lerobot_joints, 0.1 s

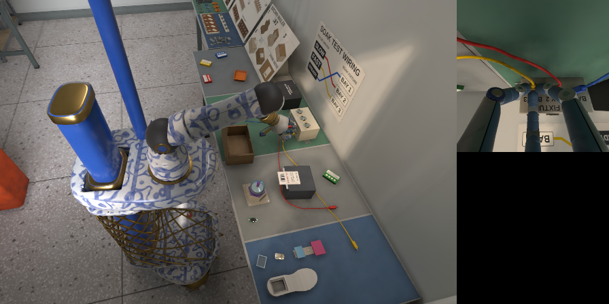R joints -1 63 40 109 -135 47 67, 585 267 843, 67 14 -73, 20 91 35, 3, tips 0 -13 146, 10 7 146, -3 2 141. Torso joints 586. Base. Camera 208 -568 1808, 6 60 -80, 100 -5 4
{"j1.pos": -0.6, "j2.pos": 62.9, "j3.pos": 40.3, "j4.pos": 109.3, "j5.pos": -135.2, "j6.pos": 47.4, "j7.pos": 67.3, "grip.pos": 2, "thumb_x.pos": 0.0, "thumb_y.pos": -12.6, "thumb_z.pos": 145.7, "index_x.pos": 10.4, "index_y.pos": 7.1, "index_z.pos": 146.3, "middle_x.pos": -3.1, "middle_y.pos": 2.0, "middle_z.pos": 141.2, "t1.pos": 585.6, "forward.pos": 0.0, "left.pos": 0.0, "turn_left.pos": 0.0}

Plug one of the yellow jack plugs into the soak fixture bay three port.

{"j1.pos": -0.5, "j2.pos": 63.0, "j3.pos": 40.2, "j4.pos": 107.9, "j5.pos": -134.7, "j6.pos": 46.2, "j7.pos": 66.4, "grip.pos": 0, "thumb_x.pos": 1.0, "thumb_y.pos": 1.4, "thumb_z.pos": 138.7, "index_x.pos": -2.6, "index_y.pos": -9.3, "index_z.pos": 135.3, "middle_x.pos": -3.3, "middle_y.pos": 1.6, "middle_z.pos": 141.1, "t1.pos": 585.6, "forward.pos": 0.2, "left.pos": 0.1, "turn_left.pos": 0.0}
